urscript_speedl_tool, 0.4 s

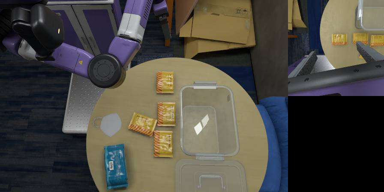R 39 753 614, 20 98 -3, 18 -7 -98, 110. Camera 1209, -5 92 38, 100 6 0

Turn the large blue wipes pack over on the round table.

speedl(in_tool([-0.001, -0.001, 0.014, 0.00, 0.00, 0.00]), a=5)
rq_move(0)
